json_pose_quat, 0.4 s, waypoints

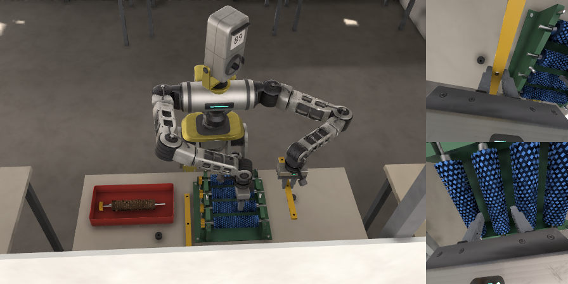R 404 62 920, 0 0 -100, -100 2 0, 58. L 377 258 966, 0 0 -100, -4 -100 0, 21. Base. Camera 1327 -186 2346, -65 9 -75, 10 99 3
{"right": {"position": [0.404, 0.062, 0.920], "rotation": [0.001, -0.699, 0.715, -0.001], "gripper": 0.058}, "left": {"position": [0.377, 0.258, 0.966], "rotation": [0.001, 1.000, -0.018, 0.000], "gripper": 0.021}, "base": [0.000, 0.000, 0.000]}

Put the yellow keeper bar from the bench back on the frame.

{"right": {"position": [0.416, -0.013, 0.956], "rotation": [0.000, -0.856, 0.517, 0.002]}, "left": {"position": [0.377, 0.258, 0.967], "gripper": 0.000}}
